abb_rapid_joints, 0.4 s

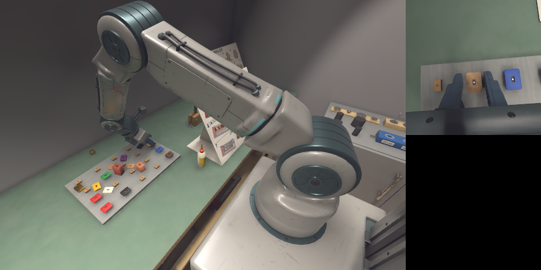R joints -14 60 -11 87 -35 43 -55, 630 -51 35, 2 -53 -85, -100 -3 0, 31. Torso joints 586. Base. Camera 82 300 562, 46 -63 -62, -80 -60 1
MoveAbsJ [-14.0,60.2,-10.7,87.2,-34.9,42.6,-55.4], vmax, fine, tool0;
g_MoveTo 30.8;
Set_torso [585.8];
Set_base [0.0,0.0,0.0];

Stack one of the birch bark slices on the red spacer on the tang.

MoveAbsJ [-14.0,58.9,-10.7,88.1,-35.1,42.7,-56.0], vmax, fine, tool0;
g_MoveTo 12.1;
